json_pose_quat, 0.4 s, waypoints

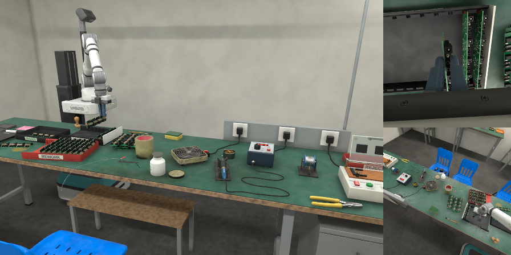R 472 -426 144, 1 -1 -100, 100 3 1, 8. Base. Camera 1507 -1795 569, -30 91 -30, 95 32 0
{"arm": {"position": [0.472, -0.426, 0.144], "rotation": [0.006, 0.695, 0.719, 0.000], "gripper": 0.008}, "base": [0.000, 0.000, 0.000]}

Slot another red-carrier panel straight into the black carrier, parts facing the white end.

{"arm": {"position": [0.485, -0.404, 0.107], "rotation": [0.006, 0.700, 0.714, 0.001], "gripper": 0.000}}
